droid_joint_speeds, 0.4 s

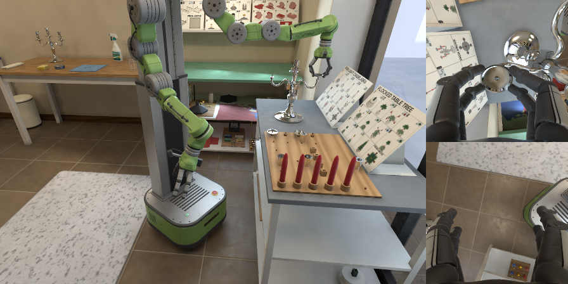R joints 8 -25 48 53 126 102 5, 341 -328 712, -20 -34 -92, -75 66 -8, 126, tips 18 -74 147, 18 74 147, -18 74 147, -18 -74 147. L joints 44 42 40 19 44 -126 25, 504 607 1002, -2 0 -100, -91 -41 2, 38, tips 18 27 147, 18 -28 147, -18 -28 147, -18 27 147. Torso joints 763. Base. Camera 993 -865 1379, -57 66 -49, 76 65 -1

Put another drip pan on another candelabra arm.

[0.00, 0.00, 0.00, 0.00, 0.00, 0.00, 0.00, 0.00, 0.000, 0.000, 0.000, 0.000, 0.000, 0.000, 0.000, 0.000, 0.000, 0.000, 0.000, 0.000, 0.00, -0.02, -0.05, 0.02, -0.04, 0.06, -0.04, 0.82, 0.000, 0.000, 0.000, 0.000, 0.000, 0.000, 0.000, 0.000, 0.000, 0.000, 0.000, 0.000, 0.000, 0.000, 0.000, 0.000]
